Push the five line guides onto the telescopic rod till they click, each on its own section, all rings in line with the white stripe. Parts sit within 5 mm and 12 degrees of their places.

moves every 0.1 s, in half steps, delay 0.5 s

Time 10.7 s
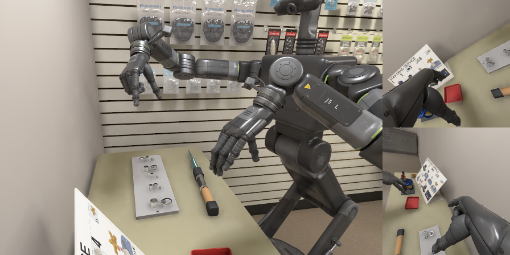C518 R471536418533593485458500409072t515488623i515605624m506544574r490540566l479539560e496519513 L529564374500600500591500541096t515512623i521394624m504394625r487393622l472396602e608551342

R498590504t500512500i500488500 L483530584511506505500t500487500i500512500m500512500r500512500l501508504
R500606504t500510500i500489500 L482536598514508503500t500488500i500511500m500512500r500512500l501507503
R500608504t500511500i500488500e503552514 L481536600514510503500t500495500i500502500m500501500r500506500l501506502
R503608503t500512500i500488500 L481538600513510505500t501480499i500510500m500507500r500506500l500508502
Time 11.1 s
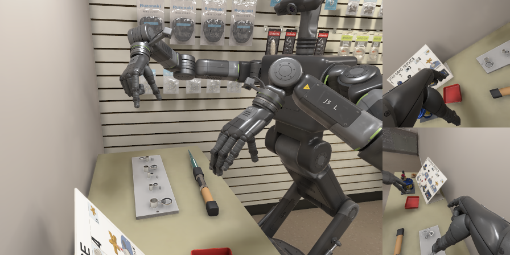C518 R471538418533593485459500409067t515490624i515600625m506544574r490540566l479539560e496520514 L528565376500600501591500540096t515509624i521397625m504396625r488396622l472397603e608552343

R504604502t500510500i500495500 L482538598513508505500t500496500i500504500m500504500l500503501
R504598502t500509500i500495500 L484538599514508503500t500487500i500507500r500503500l500503500
R501584503t500501500i500495500l500500499 L481538600514510503500t499506500i500499500m500502500l500501500
R501554503t501515497i502480495m500500498r500500498l500501498 L481538600513510505500l499500500
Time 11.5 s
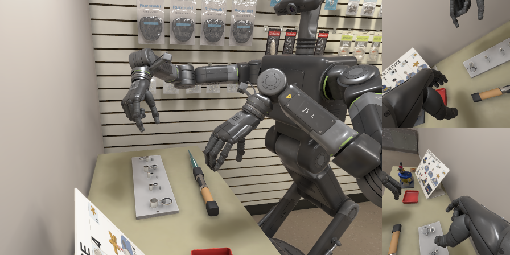C518 R471558418533593485459500409044t515504625i515583626m506544574r490540566l479539560e496530516 L525572393498600509593499536067t515494624i521413626m504412625r488412622l473408608e600558347

R502528501t500502500i500499500m500500501r500499500l500501500 L482538598513508505500l499500500e469536550
Rt500502500i500501500m500500501r500500501 L482538598513508505500t500503500
Rt499498501i498510502r500500501 L482538598513510505500
R502496501 L482538596514510503500
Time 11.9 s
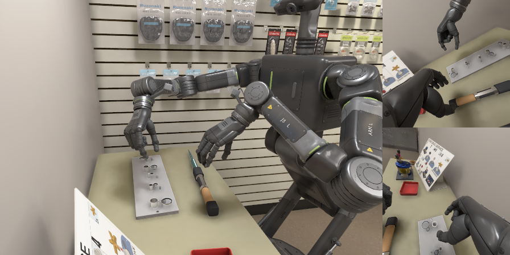C518 R471580418533593485459500409027t515516625i515574626m506544574r490540566l479539560e497541518 L520580415496598519596498529051t515483624i521418626m504416625r488416622l473414610e591568357

L481542594514508503500
Ri500501500 L486550576511506505500
Ri500501500 L491560555509504504500
L498556527506502502500
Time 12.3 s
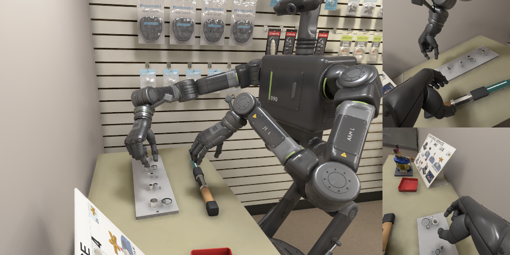C518 R471586418533593485459500409020t515521624i516569625m506544575r490540566l478540560e498546518 L516589436494596528597499522058t515489624i521417626m504416625r488416622l472414610e584576368

L501544509e516512502
L502522501
hold
hold
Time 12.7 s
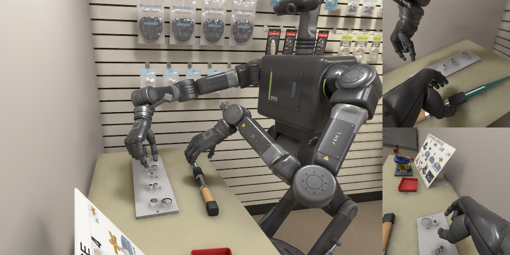C518 R471586419533593485459500409021t515521624i515572625m506544575r490540566l478540560e498546518 L512599455494593537599500517058t515490624i521417626m504416625r488416622l472414609e582584380

hold
hold
hold
hold
